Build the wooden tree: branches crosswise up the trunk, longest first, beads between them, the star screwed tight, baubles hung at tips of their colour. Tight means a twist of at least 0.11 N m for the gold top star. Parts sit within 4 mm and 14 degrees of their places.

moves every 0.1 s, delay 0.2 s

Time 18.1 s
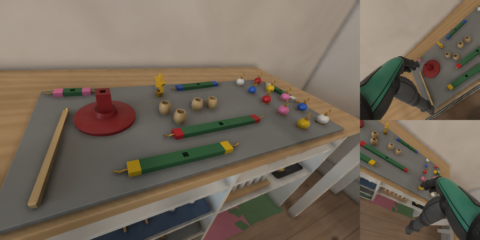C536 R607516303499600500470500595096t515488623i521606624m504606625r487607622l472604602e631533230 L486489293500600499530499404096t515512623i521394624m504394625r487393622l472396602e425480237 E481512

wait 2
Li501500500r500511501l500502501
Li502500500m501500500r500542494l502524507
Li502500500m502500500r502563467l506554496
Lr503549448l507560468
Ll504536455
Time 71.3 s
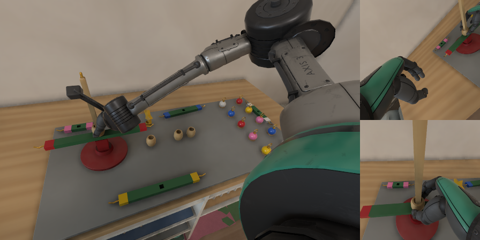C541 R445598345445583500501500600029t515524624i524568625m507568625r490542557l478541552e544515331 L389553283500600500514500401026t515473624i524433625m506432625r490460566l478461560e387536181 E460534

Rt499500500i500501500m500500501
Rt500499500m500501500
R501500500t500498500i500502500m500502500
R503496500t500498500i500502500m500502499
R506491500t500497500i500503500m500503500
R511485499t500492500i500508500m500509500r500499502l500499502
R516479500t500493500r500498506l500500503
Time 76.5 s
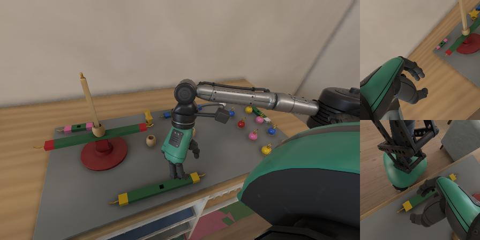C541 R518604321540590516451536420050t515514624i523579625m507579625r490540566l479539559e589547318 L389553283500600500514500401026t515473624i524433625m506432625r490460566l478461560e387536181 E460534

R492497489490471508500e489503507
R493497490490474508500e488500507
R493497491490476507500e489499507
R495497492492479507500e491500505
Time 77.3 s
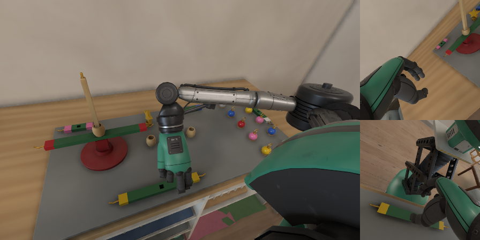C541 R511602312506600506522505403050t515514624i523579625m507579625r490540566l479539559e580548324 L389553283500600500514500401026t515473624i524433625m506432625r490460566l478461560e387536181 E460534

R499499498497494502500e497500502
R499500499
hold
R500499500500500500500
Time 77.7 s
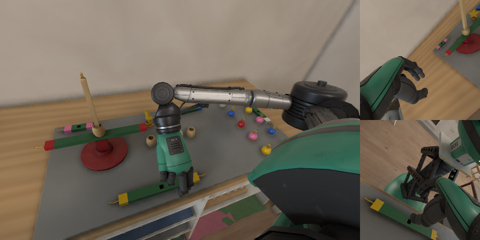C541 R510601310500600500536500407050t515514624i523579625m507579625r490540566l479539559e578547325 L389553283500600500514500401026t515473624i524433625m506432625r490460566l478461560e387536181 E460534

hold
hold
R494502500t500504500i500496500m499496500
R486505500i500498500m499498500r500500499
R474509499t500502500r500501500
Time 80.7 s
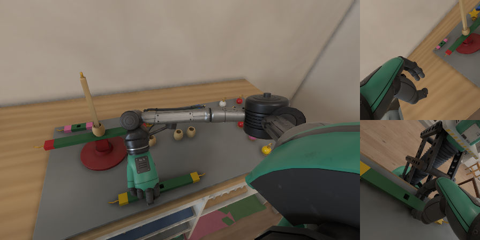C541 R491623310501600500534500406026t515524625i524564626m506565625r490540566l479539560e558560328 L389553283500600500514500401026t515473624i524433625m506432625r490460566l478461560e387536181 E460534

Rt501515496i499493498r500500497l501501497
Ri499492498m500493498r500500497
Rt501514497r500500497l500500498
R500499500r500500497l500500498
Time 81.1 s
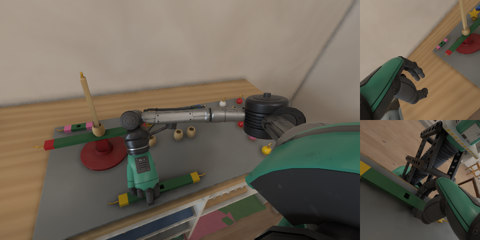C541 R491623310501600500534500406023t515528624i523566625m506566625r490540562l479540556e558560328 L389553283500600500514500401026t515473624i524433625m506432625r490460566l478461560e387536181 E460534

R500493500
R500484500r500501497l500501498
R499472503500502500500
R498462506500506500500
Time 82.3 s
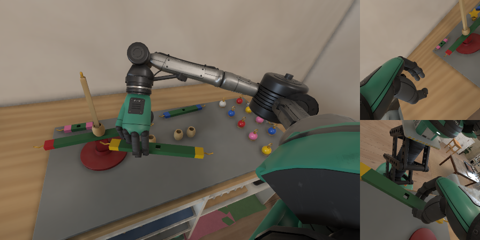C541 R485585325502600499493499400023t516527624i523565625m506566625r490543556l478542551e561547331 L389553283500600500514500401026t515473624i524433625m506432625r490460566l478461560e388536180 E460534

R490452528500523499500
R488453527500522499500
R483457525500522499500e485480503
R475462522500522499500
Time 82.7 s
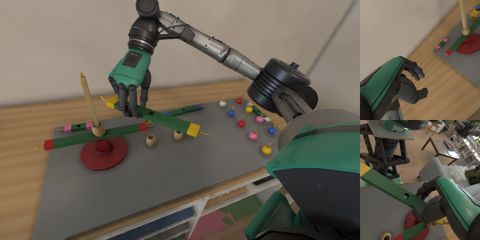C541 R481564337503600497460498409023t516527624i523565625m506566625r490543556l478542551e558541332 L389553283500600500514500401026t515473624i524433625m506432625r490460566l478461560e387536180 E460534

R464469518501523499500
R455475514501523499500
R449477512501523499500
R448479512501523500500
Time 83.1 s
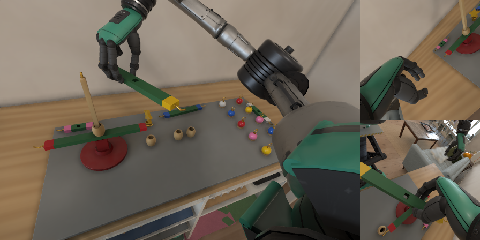C541 R470548347503600495432499427023t516527624i523565625m506566625r490543556l478542551e548533334 L389553283500600500514500401026t515473624i524433625m506432625r490460566l478461560e387536181 E460534

R452483511501521500500
R460489509501517500500
R474496506501511500500e483491494
R487502503502506500500e494495498
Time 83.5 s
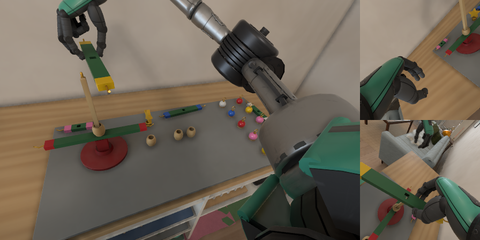C541 R449539352503600494412500453023t516527624i523565625m506566625r490543556l478542551e532526332 L389553283500600500514500401026t515473624i524433625m506432625r490460566l478461560e388536181 E460534

R495503501
hold
R499500500500500501500
R500500500
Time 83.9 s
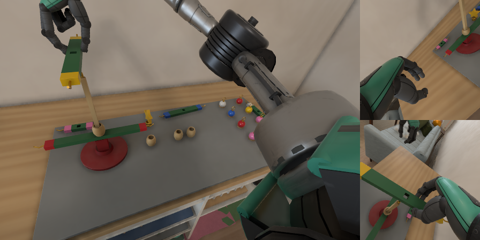C541 R442538354503600495407501463023t516527624i523566625m506566625r490543556l478542551e527523330 L389553283500600500514500401026t515473624i524433625m506432625r490460566l478461560e387536181 E460534

R501501499
R502504499
R503509500500500501500
R503515500
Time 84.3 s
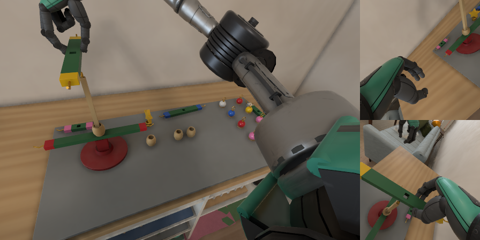C541 R442539354502600495407500463023t516527624i523566625m506566625r490543556l478542551e527524331 L389553283500600500514500401026t515473624i524433625m506432625r490460566l478461560e388536180 E460534

R503518500500500501500
R502519500
R501518500
R500519499
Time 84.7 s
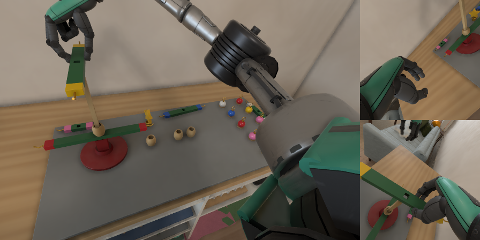C541 R443545354501600495407499463023t516527624i523566625m506566625r490543556l478542551e531528332 L389553283500600500514500401026t515473624i524433625m506432625r490460566l478461560e387536180 E460534

R500522500
R500528501
R500534500e508513501
R500538500e508514501
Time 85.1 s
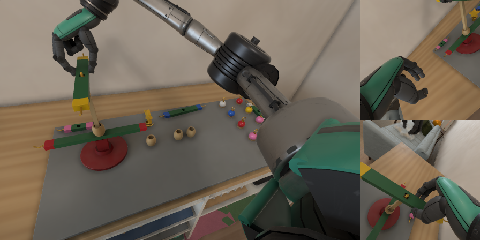C541 R443553354501600495407499463023t516527624i523566625m506566625r490543556l478542551e533532333 L389553283500600500514500401026t515473624i524433625m506432625r490460566l478461560e388536181 E460534

R500540500e507516500
R500542500e505517500
R500542500
R501541500
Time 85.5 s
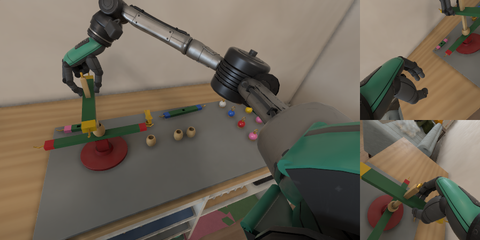C541 R443570355501600495407499463023t516527624i523565625m506566625r490543556l478542551e536539333 L389553283500600500514500401026t515473624i524433625m506432625r490460566l478461560e387536181 E460534

R501536500
R500525500
R500513499
R500504499
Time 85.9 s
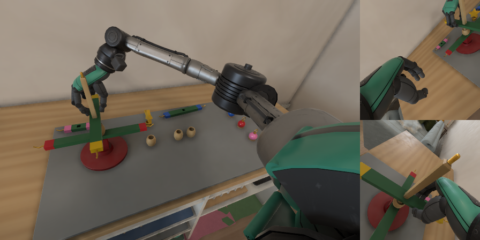C541 R443587355501600495407499463023t516527624i523566625m506566625r490543556l478542551e538546332 L389553283500600500514500401026t515473624i524433625m506432625r490460566l478461560e388536180 E460534

hold
hold
Rt500507498i500496499m500496499
Rt500499500i500499500m500499500
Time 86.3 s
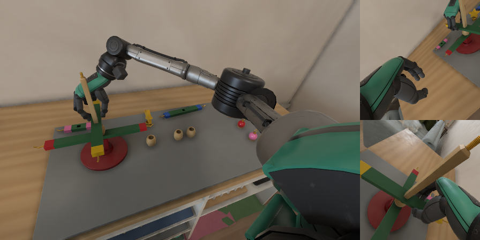C541 R443591355501600495407499463023t516527624i523565625m506566625r490543556l478542551e538548332 L389553283500600500514500401026t515473624i524433625m506432625r490460566l478461560e387536181 E460534

R500500500i500501500m500501500
Rt500499500i500502500m500502500
R499495502t500499500i500503500m500503500
R498489505t500501500i499500500m500500499
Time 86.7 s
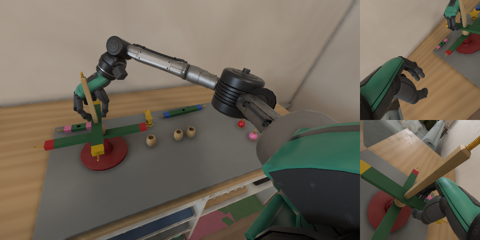C541 R443591355501600495407499463026t516525624i524567625m506567625r490543556l478542551e538548332 L389553283500600500514500401026t515473624i524433625m506432625r490460566l478461560e388536181 E460534

R497480510500502501500t500495500i500505500m500505500r500499501l500499501
R496472512499504501500t500489500i500511500m500511500r500499502
R496467509498511502500r500498506l500499503
R498466506496518504500r500499504l501498506e514487503
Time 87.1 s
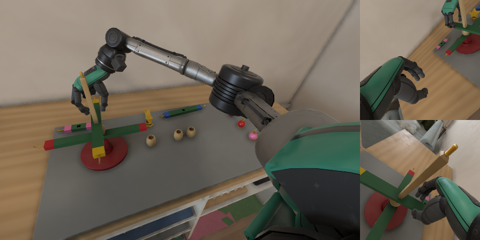C541 R442585358500600495406499465033t516523624i523571625m507571625r490543556l478542552e536546332 L389553283500600500514500401026t515473624i524433625m506432625r490460566l478461560e388536180 E460534

R503468504495524505500r500499507e525488503
R507473502494527506500l500500503e532492502
R514485500494527507500r500499503l500500502
R521499500494527506500t499500500r500500501
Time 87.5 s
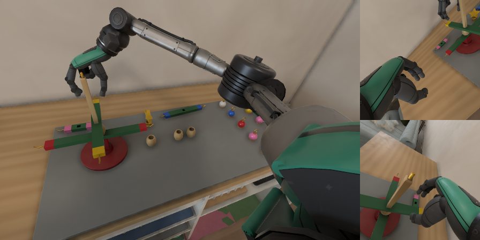C541 R441571360492599490401492493050t516514624i524579625m507579625r490541564l479539558e541541333 L389553283500600500514500401026t515473624i524433625m506432625r490460566l478461560e388536181 E460534

R528509500493528506500r500500501
R532515499493529506500
R533518499493529506500
R533517498493528506500
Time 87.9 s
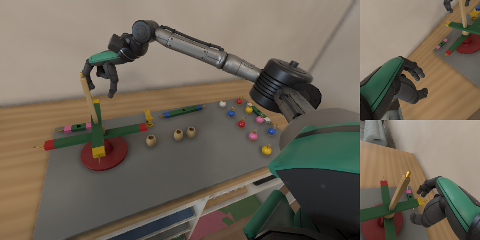C541 R451571360478597487408484535050t515514624i524579625m507579625r490540566l478539559e559541332 L389553283500600500514500401026t515473624i524433625m506432625r490460566l478461560e388536180 E460534

R533517498493528506500
R533518498493529506500
R532518499493529506500
R532517499493529506500
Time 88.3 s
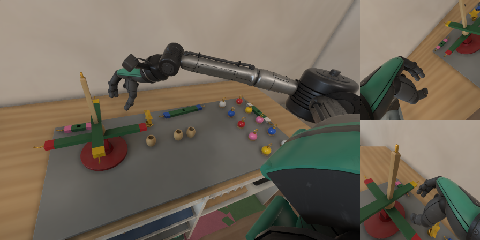C541 R464579360464593491433481571050t515514624i524579625m507579625r490540566l478539559e578541326 L389553283500600500514500401026t515473624i524433625m506432625r490460566l478461560e387536181 E460534

R532517499494529506500
R531517499494528506500
R528518498494528506500
R524521498494528506500
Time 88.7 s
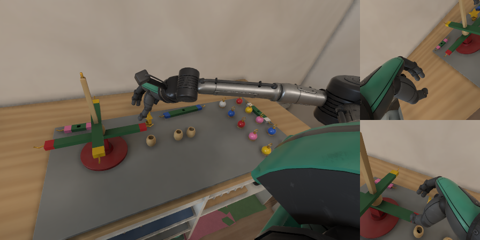C541 R478586359453589501470484594050t515514624i524579625m507579625r490540566l478539559e590540318 L389553283500600500514500401026t515473624i524433625m506432625r490460566l478461560e387536181 E460534

R516526499493528506500
R508531499493528505500
R502534499494526505500e478517515
R500534499495522504500
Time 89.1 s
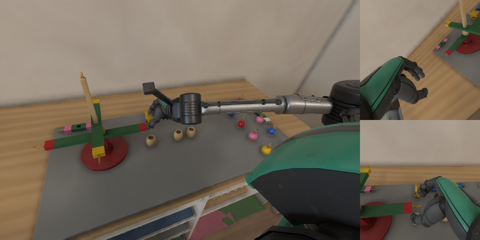C541 R487596359448584513512492599050t515514624i524579625m507579625r490540566l478539559e592541316 L389553283500600500514500401026t515473624i524433625m506432625r490460566l478461560e387536181 E460534

R500526500497515503500
R501518499498508501500
R500508500
hold
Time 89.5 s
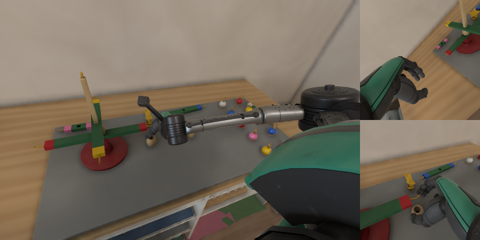C541 R487609359448582523539499592050t515514624i524579625m507579625r490540566l478539559e584548321 L389553283500600500514500401026t515473624i524433625m506432625r490460566l478461560e388536180 E460534

hold
hold
R500505500
R500511500t500503500i500497500m500498500
R501518499499501501500t500505500i500495500m500495500
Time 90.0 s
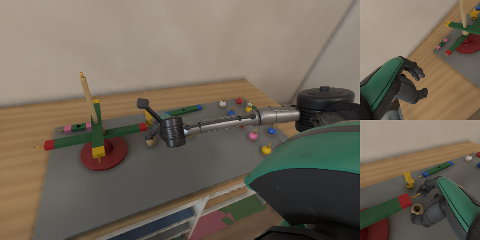C541 R487610359449583523540499592050t515514624i524579625m507579625r490540566l478539559e583549322 L389553283500600500514500401026t515473624i524433625m506432625r490460566l478461560e387536181 E460534

R500522499t500505500i500495500
R500521499t500504500i500495500m500495500
R500515500t500504500i500495500m500495500
R501508500t500504500i500495500m500495500
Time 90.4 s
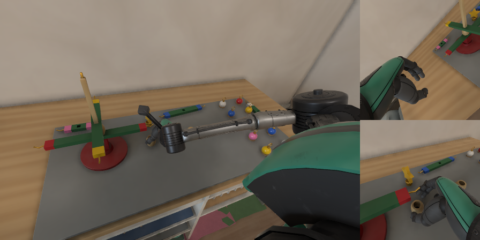C541 R487617359448582523541500591042t515518624i523575625m506575625r490540566l478539559e582551322 L389553283500600500514500401026t515473624i524433625m506432625r490460566l478461560e387536181 E460534

Rt500504500i500495500m500495500
Rt500504500i500495500m500495500
Rt500499500i500499500m500495500
Rt500502500i500498500m500499500
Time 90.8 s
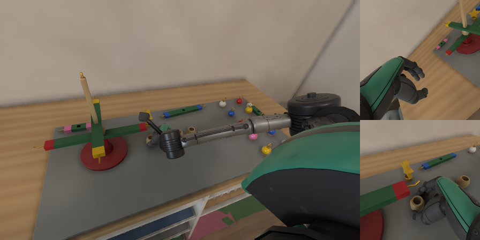C541 R487621359448582523540500591032t515522624i524569626m506569625r490540566l478539559e581553322 L389553283500600500514500401026t515473624i524433625m506432625r490460566l478461560e387536181 E460534

Rt501508499i500497499m500499499r500500498l501500499
Rt501511498i500496499m500499499r500500497l501500497
Rt501511498i499495499m500496499r500500497
Rt500509498i499494499r500500497l500500498
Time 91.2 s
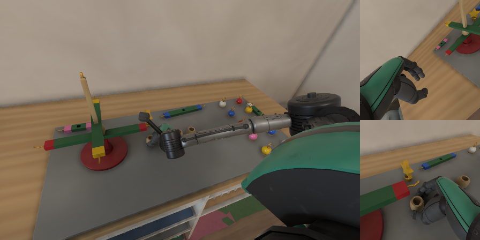C541 R488621359448582523541500591030t515523625i524568626m507567625r490540565l479539558e581553322 L389553283500600500514500401026t515473624i524433625m506432625r490460566l478461560e387536181 E460534

Rr500500497l500500498
Rr500500497l500501498
hold
R500499499r500501497l500501498
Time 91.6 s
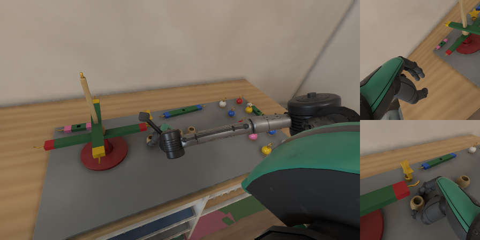C541 R487621359448582523541500591029t515523624i524567626m507567625r490540561l479540555e581553322 L389553283500600500514500401026t515473624i524433625m506432625r490460566l478461560e387536181 E460534

R502494498
R506487497
R512476496500499500500r500501499l500501498
R517466495499498500500
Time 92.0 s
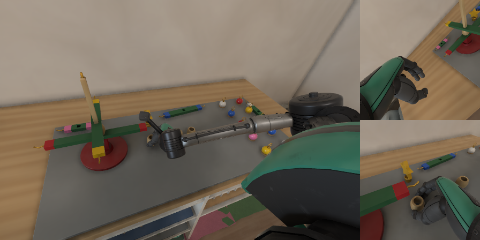C541 R488620358448582523541500591029t515523624i524567626m507567625r490541558l478541553e581553322 L389553283500600500514500401026t515473624i524433625m506432625r490460566l478461560e388536180 E460534

R520458498496494499500
R523454503493490498500t501509499r499501499
R525450508491487498500
R525448509491486498500
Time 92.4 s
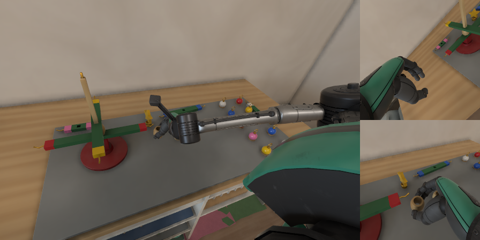C541 R495604357448584516535503594029t515523624i524567626m507567625r490542557l478542551e591544317 L389553283500600500514500401026t515473624i524433625m506432625r490460566l478461560e387536181 E460534

R517446506494490499500
R505446501497495499500
R489448494501500497500
R476451487504504496500
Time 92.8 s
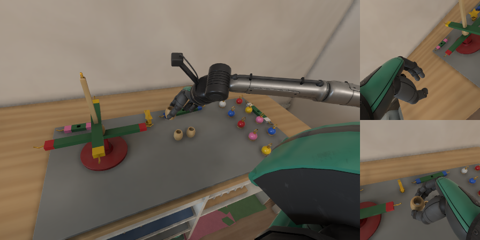C541 R504582359448585500521513597029t515523625i524567626m507567625r490542557l478542551e603531306 L389553283500600500514500401026t515473624i524433625m506432625r490460566l478461560e387536181 E460534

R468456483504506496500
R464461482504507496500e454512543
R460464484502506497500
R455465487501504498500
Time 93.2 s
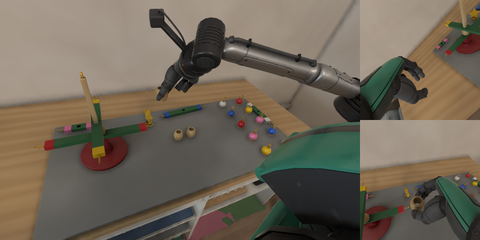C541 R494562353453588506526508596029t515523625i524567626m507567625r490542557l478542551e595534314 L389553283500600500514500401026t515473624i524433625m506432625r490460566l478461560e387536181 E460534

R451467489500503499500
R449469490500502501500
R447473491502503503500e440484514
R447477494505505506500e449477507
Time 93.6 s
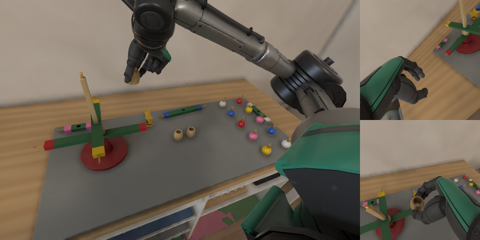C541 R475548348455589509532506594029t515523625i524567626m507567625r490542557l478542551e569536330 L389553283500600500514500401026t515473624i524433625m506432625r490460566l478461560e387536180 E460534

R451483496507505507500e455476501
R458491497507505507500e463486499
R472498499505503505500
R486503500502501503500
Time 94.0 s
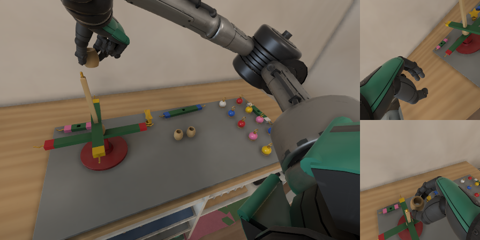C541 R453539346450585518538502592029t515523625i524567626m507567625r490542557l478542551e546528333 L389553283500600500514500401026t515473624i524433625m506432625r490460566l478461560e388536181 E460534

R496502500
hold
hold
hold
